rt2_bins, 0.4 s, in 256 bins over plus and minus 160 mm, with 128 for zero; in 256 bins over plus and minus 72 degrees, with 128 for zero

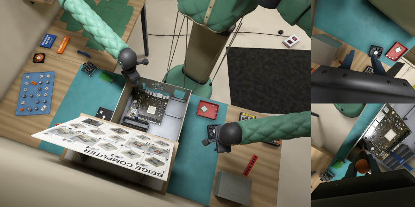R 578 -117 186, -1 0 -100, 32 95 0, 32. L 607 423 204, 0 0 -100, -80 -60 0, 50. Base. Camera 901 297 1138, -28 -23 -93, -60 80 -1

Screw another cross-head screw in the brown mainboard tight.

0 128 130 128 127 128 194 254 128 128 128 128 128 128 139 128 128 128
